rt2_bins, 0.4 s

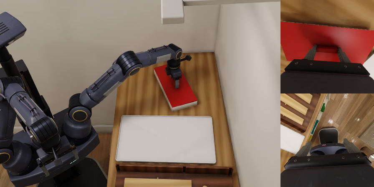R 377 7 311, 0 0 -100, 0 -100 0, 110. L 85 750 61, -1 4 -100, 96 -27 -2, 69. Base. Camera 1091 2 1358, -60 31 -74, 53 84 -8

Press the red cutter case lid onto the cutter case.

0 128 128 128 128 128 128 0 127 129 119 122 127 127 116 128 128 128
